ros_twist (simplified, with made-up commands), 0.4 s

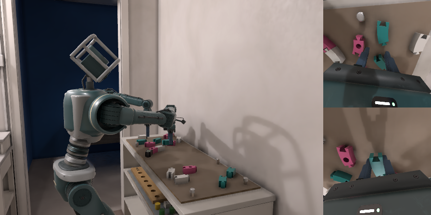R 547 30 63, 0 1 -100, -43 -90 0, 32. L 486 212 82, 0 0 -100, 49 87 0, 44. Base. Camera -369 -1279 512, 54 83 -14, 84 -54 0

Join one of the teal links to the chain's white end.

right_twist: {linear: {x: 0.000, y: 0.000, z: -0.044}, angular: {x: 0.00, y: 0.00, z: 0.00}}
right_gripper: {position: 0.022}
left_twist: {linear: {x: 0.000, y: 0.000, z: 0.000}, angular: {x: 0.00, y: 0.00, z: 0.00}}
left_gripper: {position: 0.044}
cmd_vel: {linear: {x: 0.000, y: 0.000}, angular: {z: 0.000}}
